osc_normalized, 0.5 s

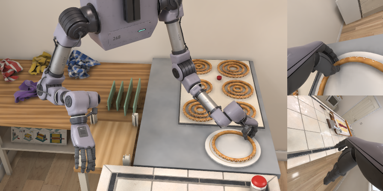R 360 -379 252, 0 -29 -96, 100 0 0, 96, tips 15 -12 123, 26 105 124, 5 106 125, -16 106 122, -40 102 103. L 446 421 26, 0 0 -100, -1 -100 0, 12, tips 15 -34 124, 22 -61 125, 5 -61 124, -12 -43 55, -28 -40 51. Base. Camera 1325 -679 1253, -70 41 -59, 53 85 -3

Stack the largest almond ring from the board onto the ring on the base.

[0.000, 0.000, 0.000, 0.000, 0.000, 0.000, -1.00, 0.000, 0.000, 0.000, 0.000, 0.000, 0.000, 0.000, 0.000, 0.000, 0.000, 0.000, 0.000, 0.000, 0.000, 0.000, 0.000, 0.000, 0.000, 0.000, 0.000, 0.000, 0.58, 0.000, 0.030, -0.002, 0.002, -0.018, 0.003, 0.000, -0.017, 0.005, -0.001, 0.002, 0.027, -0.001, 0.007, 0.025, 0.000, 0.000, 0.000]
